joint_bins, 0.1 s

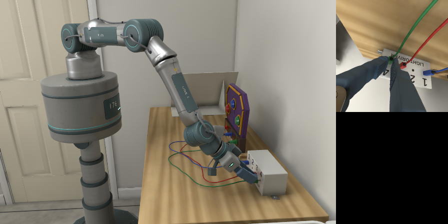R joints 25 82 66 -81 -32 45, 782 -211 58, 69 25 -68, -35 94 -1, 10. Torso joints 367. Base. Camera 746 -1020 562, -28 90 -32, 96 29 -3

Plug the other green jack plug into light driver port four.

128 129 126 126 128 131 1 128 128 128 128
